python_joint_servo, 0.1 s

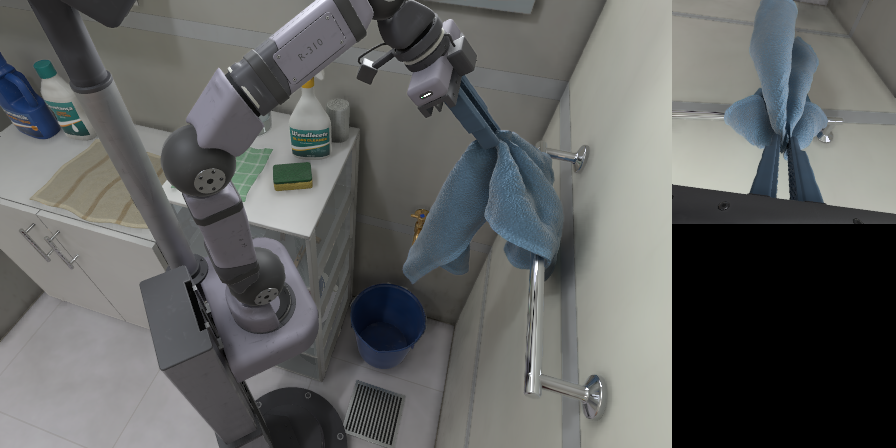R joints -2 -12 78 -23 80 46, 442 -91 1536, 56 -37 -75, 68 72 15, 12. Torso joints 968. Camera 4 -448 1950, 28 57 -77, 89 -45 -1
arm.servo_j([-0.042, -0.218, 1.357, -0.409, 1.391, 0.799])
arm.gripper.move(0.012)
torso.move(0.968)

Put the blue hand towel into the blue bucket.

arm.servo_j([-0.130, -0.230, 1.288, -0.387, 1.463, 0.871])
arm.gripper.move(0.007)
